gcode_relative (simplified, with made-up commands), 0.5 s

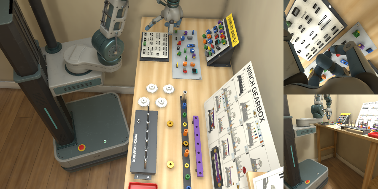R 554 36 882, 1 0 -100, 94 -35 1, 81, tips 0 -123 138, 11 0 154, 0 -23 105, -10 0 154. Base. Camera 114 -912 1725, 17 57 -81, 96 -29 -1

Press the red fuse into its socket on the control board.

G91 G1 X-91.6 Y-30.0 Z-1.6
